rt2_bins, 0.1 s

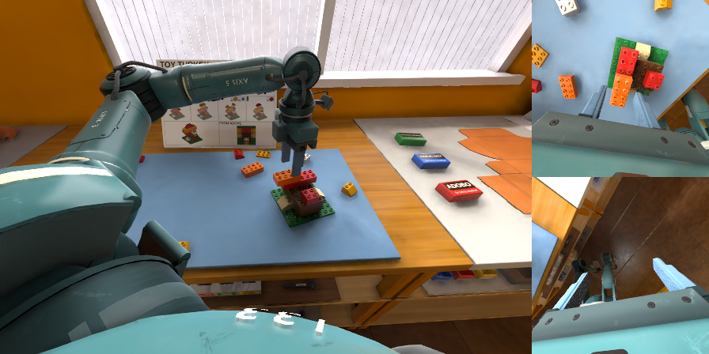R 359 -319 300, 0 0 -100, 0 -100 0, 110. L 437 240 121, 0 0 -100, -53 -85 0, 48. Base. Head 38 41. Camera 96 51 417, 59 46 -66, 61 -79 0

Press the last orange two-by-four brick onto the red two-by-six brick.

0 128 128 128 128 128 128 0 129 142 129 128 128 132 143 128 128 128 128 128
